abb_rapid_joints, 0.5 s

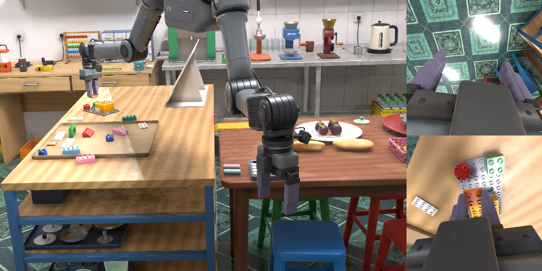R joints 9 29 72 59 4 -90 -10, 190 -784 935, 0 0 -100, -92 -38 0, 25. L joints 6 22 67 81 13 -104 -81, 203 737 1000, 0 0 -100, 0 -100 0, 94. Torso joints 612. Base. Camera 852 1653 1527, -43 -85 -31, -89 46 -3
T_ROB_R: MoveAbsJ [9.3,29.1,71.5,59.3,4.0,-89.9,-10.4], vmax, fine, tool0;
T_ROB_R: g_MoveTo 24.7;
T_ROB_L: MoveAbsJ [6.1,22.1,66.5,80.8,12.6,-103.8,-80.6], vmax, fine, tool0;
T_ROB_L: g_MoveTo 94.0;
Set_torso [611.7];
Set_base [0.0,0.0,0.0];

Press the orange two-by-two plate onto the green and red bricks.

T_ROB_R: MoveAbsJ [10.8,41.8,74.4,34.4,1.8,-77.6,-12.4], vmax, fine, tool0;
T_ROB_R: g_MoveTo 0.0;
